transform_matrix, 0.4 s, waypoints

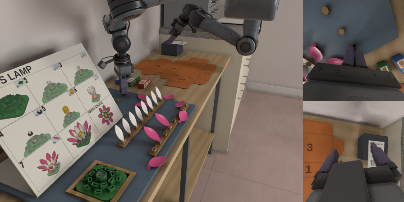R 494 -309 133, 60 -11 -79, 27 -90 33, 94. L 433 290 41, 0 0 -100, 76 -65 0, 8. Base. Camera -158 1121 512, 43 -78 -46, -88 -48 0
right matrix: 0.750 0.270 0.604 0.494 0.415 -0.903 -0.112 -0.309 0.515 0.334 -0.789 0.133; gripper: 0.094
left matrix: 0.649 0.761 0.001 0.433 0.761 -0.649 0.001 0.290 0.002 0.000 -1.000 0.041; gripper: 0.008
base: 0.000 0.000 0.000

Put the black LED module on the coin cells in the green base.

right matrix: 0.750 0.270 0.604 0.493 0.415 -0.903 -0.112 -0.309 0.515 0.334 -0.789 0.133
left matrix: 0.649 0.761 0.001 0.431 0.761 -0.649 0.002 0.289 0.002 0.000 -1.000 0.058; gripper: 0.000
